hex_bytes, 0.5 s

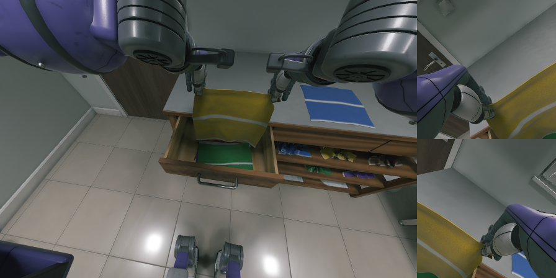R 166 233 287, 2 99 14, 15 -14 98, 0, tips 12 45 125, 23 50 126, 3 51 127, -13 47 122. L -24 233 316, 2 99 14, -15 14 -98, 0, tips 17 -41 125, 22 -51 126, 6 -46 125, -13 -47 122. Base. Head 8 56. Camera 1226, 0 83 56, 100 0 0

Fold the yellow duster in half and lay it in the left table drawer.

7EB7438D48B28117FDFFF8008008008008008008008008008008008007DD8CA8CE748805800FFF800800800800800800800800800800800800800800800800800
